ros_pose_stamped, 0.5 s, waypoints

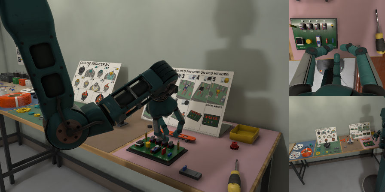R 457 -122 108, 32 -10 -94, -57 -81 -10, 22, tips 0 -19 153, 17 10 152, -17 10 152. Base. Camera -184 -436 414, 82 52 -24, 53 -85 -2
pose: {position: {x: 0.4570, y: -0.1218, z: 0.1082}, orientation: {x: -0.938, y: 0.304, z: -0.168, w: 0.001}}
gripper: {position: 0.0218}
thumb: {thumb_x: 0.0000, thumb_y: -0.0192, thumb_z: 0.1526}
index: {index_x: 0.0166, index_y: 0.0096, index_z: 0.1524}
middle: {middle_x: -0.0166, middle_y: 0.0096, middle_z: 0.1521}
base: {forward: 0.0000, left: 0.0000, turn_left: 0.000}

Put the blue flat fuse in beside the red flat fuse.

pose: {position: {x: 0.4044, y: -0.1733, z: 0.0839}, orientation: {x: -0.939, y: 0.300, z: -0.164, w: -0.028}}
gripper: {position: 0.0343}
thumb: {thumb_x: 0.0000, thumb_y: -0.0256, thumb_z: 0.1526}
index: {index_x: 0.0223, index_y: 0.0124, index_z: 0.1525}
middle: {middle_x: -0.0223, middle_y: 0.0124, middle_z: 0.1521}
